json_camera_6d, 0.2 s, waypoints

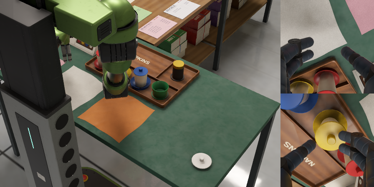R -85 -186 2061, 0 74 67, -96 20 -21, 36, tips 0 -27 146, 12 26 147, -12 26 147. L -361 -185 2082, 0 74 67, -29 -64 71, 44, tips 0 31 146, 12 -30 147, -12 -30 147. Base. Camera 2168, -1 -74 -67
{"right": {"position": [-0.085, -0.186, 2.061], "rotation": [0.289, 0.645, -0.707, -0.957, 0.198, -0.211], "gripper": 0.036, "thumb": [0.000, -0.027, 0.146], "index": [0.012, 0.026, 0.147], "middle": [-0.012, 0.026, 0.147]}, "left": {"position": [-0.361, -0.185, 2.082], "rotation": [-0.957, 0.196, -0.212, -0.289, -0.645, 0.708], "gripper": 0.044, "thumb": [0.000, 0.031, 0.146], "index": [0.012, -0.030, 0.147], "middle": [-0.012, -0.030, 0.147]}, "base": [0.000, 0.000, 0.000]}

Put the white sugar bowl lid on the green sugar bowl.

{"right": {"position": [-0.051, -0.165, 2.022], "rotation": [0.230, 0.655, -0.720, -0.973, 0.158, -0.167], "gripper": 0.038, "thumb": [0.000, -0.028, 0.146], "index": [0.012, 0.027, 0.147], "middle": [-0.012, 0.027, 0.147]}, "left": {"position": [-0.361, -0.185, 2.082], "rotation": [-0.957, 0.196, -0.212, -0.289, -0.645, 0.707], "gripper": 0.044, "thumb": [0.000, 0.031, 0.146], "index": [0.012, -0.030, 0.147], "middle": [-0.012, -0.030, 0.147]}, "base": [0.000, 0.000, 0.000]}
